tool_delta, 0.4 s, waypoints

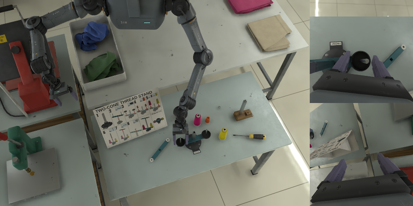R -576 1556 936, 27 94 -19, -95 23 -21, 94. L 80 1830 779, 1 84 -55, -100 -1 -3, 66. Base. Camera 1899, -4 86 50, 100 4 0

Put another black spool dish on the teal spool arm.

R500500500 L507501465500500500501
